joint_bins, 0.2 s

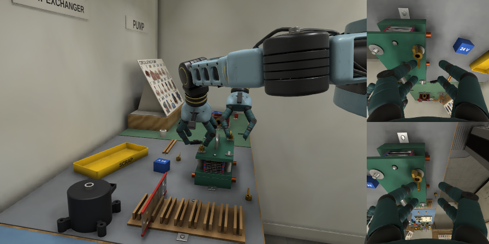R joints 73 53 -84 121 -93 66 66, 394 -77 127, 0 41 -91, -100 1 1, 40, tips 19 -28 131, 19 28 131, -19 28 131, -19 -28 131. L joints 83 27 -92 84 -81 64 53, 513 2 126, -1 -41 -91, 100 -1 0, 40, tips 18 28 131, 19 -28 131, -19 -29 131, -19 28 131. Torso joints 790. Base. Camera 420 773 374, 17 -95 -25, -98 -18 3

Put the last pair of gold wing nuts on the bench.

138 114 123 120 122 153 138 91 128 128 128 128 128 128 128 128 128 128 128 128 138 119 118 127 120 145 142 92 128 128 128 128 128 128 128 128 128 128 128 128 128 128 128 128
